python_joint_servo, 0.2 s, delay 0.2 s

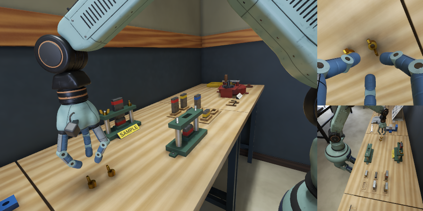R joints -30 25 89 -6 57 5, 452 258 936, 1 0 -100, 88 47 1, 34, tips 0 -25 146, 22 12 146, -22 13 147. Torso joints 208. Base. Camera 81 411 1160, 60 -75 -28, -79 -61 -9
arm.servo_j([-0.516, 0.428, 1.557, -0.111, 0.995, 0.081])
arm.gripper.move(0.034)
arm.move_thumb(0.000, -0.025, 0.146)
arm.move_index(0.022, 0.012, 0.146)
arm.move_middle(-0.022, 0.013, 0.147)
torso.move(0.208)
base.move(0.000, 0.000, 0.000)

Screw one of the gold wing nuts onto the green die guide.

arm.servo_j([-0.516, 0.487, 1.543, -0.106, 0.969, 0.074])
arm.gripper.move(0.035)
arm.move_thumb(0.000, -0.025, 0.147)
arm.move_index(0.022, 0.013, 0.147)
